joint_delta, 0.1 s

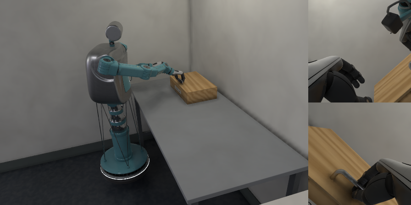R joints 73 -21 -91 46 21 -52 70, 563 212 122, 24 10 -96, 90 34 26, 0, tips 14 44 124, 20 52 125, 4 48 124. L joints -22 34 -2 139 -40 -51 66, 421 355 186, 68 25 -69, -65 -24 -72, 32, tips 15 -23 124, 21 -71 125, 4 -71 125. Torso joints 341. Base. Camera 608 -1866 963, -13 89 -44, 99 10 -8

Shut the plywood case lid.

R500500501500500499499500t502513495i500491496m501498498 L500500500500500500500499t500500500i500500500m500500500 B500500500
